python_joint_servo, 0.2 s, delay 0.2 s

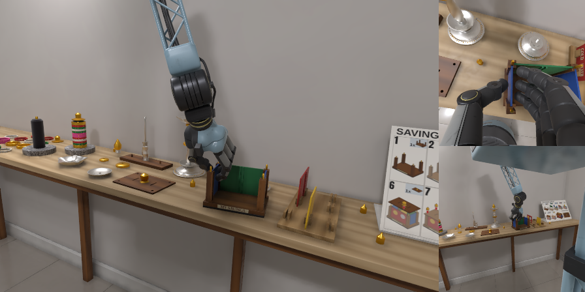R joints 2 70 -24 119 -21 -44 116, 642 -259 110, 54 -18 -82, -20 -98 8, 13, tips 0 -20 175, 30 18 178, 0 17 178, -30 17 178. Torso joints 788. Base. Camera -143 -328 363, 97 7 -23, 9 -99 6
arm.servo_j([0.043, 1.213, -0.419, 2.078, -0.363, -0.770, 2.018])
arm.gripper.move(0.013)
arm.move_thumb(0.000, -0.020, 0.175)
arm.move_index(0.030, 0.018, 0.178)
arm.move_middle(0.000, 0.017, 0.178)
arm.move_ring(-0.030, 0.017, 0.178)
torso.move(0.788)
base.move(0.000, 0.000, 0.000)

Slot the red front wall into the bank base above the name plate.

arm.servo_j([0.034, 1.093, -0.437, 2.104, -0.409, -0.610, 2.030])
arm.gripper.move(0.014)
arm.move_thumb(0.000, -0.019, 0.175)
arm.move_ring(-0.030, 0.017, 0.177)
